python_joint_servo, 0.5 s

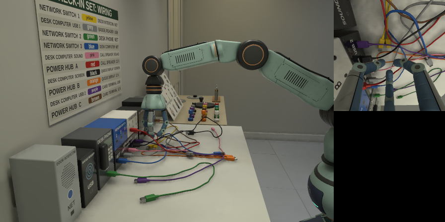R joints -2 40 51 8 78 -150, 627 54 75, -1 14 -99, -86 50 8, 23, tips 0 -19 147, 17 10 147, -17 10 146. Torso joints 115. Base. Camera 394 1000 381, 18 -96 -22, -98 -19 -1
arm.servo_j([-0.029, 0.692, 0.886, 0.141, 1.357, -2.617])
arm.gripper.move(0.023)
arm.move_thumb(0.000, -0.019, 0.147)
arm.move_index(0.017, 0.010, 0.147)
arm.move_middle(-0.017, 0.010, 0.146)
torso.move(0.115)
base.move(0.000, 0.000, 0.000)

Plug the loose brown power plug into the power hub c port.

arm.servo_j([-0.050, 0.711, 0.954, 0.140, 1.267, -2.608])
arm.move_middle(-0.017, 0.010, 0.147)
